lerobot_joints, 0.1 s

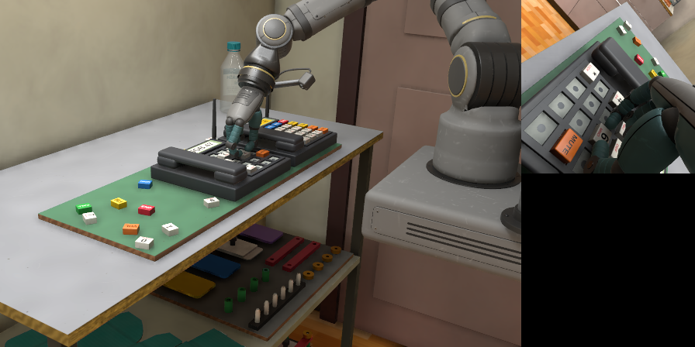R joints 52 50 74 116 -19 37 -64, 406 161 747, 1 0 -100, 3 100 0, 8, tips 14 25 90, 15 52 91, 5 38 53. Torso joints 385. Base. Camera -121 992 1094, 47 -80 -36, -85 -52 4
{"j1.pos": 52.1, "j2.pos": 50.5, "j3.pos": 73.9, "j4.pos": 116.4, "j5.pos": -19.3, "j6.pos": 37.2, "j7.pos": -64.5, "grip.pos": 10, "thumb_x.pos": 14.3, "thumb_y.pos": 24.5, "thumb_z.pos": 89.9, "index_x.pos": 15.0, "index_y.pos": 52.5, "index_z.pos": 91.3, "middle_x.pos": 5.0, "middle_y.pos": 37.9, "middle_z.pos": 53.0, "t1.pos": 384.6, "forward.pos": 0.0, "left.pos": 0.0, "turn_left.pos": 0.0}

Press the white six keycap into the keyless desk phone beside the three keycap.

{"j1.pos": 51.6, "j2.pos": 51.0, "j3.pos": 72.9, "j4.pos": 116.4, "j5.pos": -19.7, "j6.pos": 36.8, "j7.pos": -64.6, "grip.pos": 0, "thumb_x.pos": 16.3, "thumb_y.pos": 40.6, "thumb_z.pos": 82.6, "index_x.pos": 18.0, "index_y.pos": 36.7, "index_z.pos": 83.0, "middle_x.pos": 5.0, "middle_y.pos": 37.9, "middle_z.pos": 52.9, "t1.pos": 383.2, "forward.pos": 0.1, "left.pos": 0.0, "turn_left.pos": 0.0}
